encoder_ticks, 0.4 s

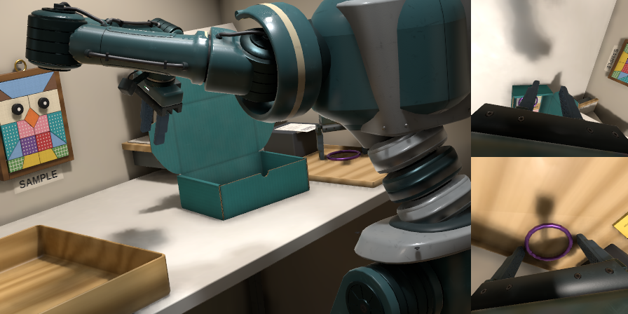R joints 65 31 -65 53 57 -77 43, 634 -313 798, 20 -9 -97, 40 92 0, 104. L joints 124 64 -120 126 77 -73 -17, 447 272 994, 43 7 -90, 89 15 44, 40. Torso joints 364. Base. Camera -955 792 1273, 87 -43 -23, -47 -88 -12
2784,2396,1313,2648,2697,1177,2540,104,3455,2774,684,3485,2925,1214,1852,40,364,0,0,2048

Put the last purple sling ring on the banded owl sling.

2789,2398,1302,2644,2707,1182,2538,96,3455,2773,685,3484,2926,1214,1851,40,364,0,0,2048
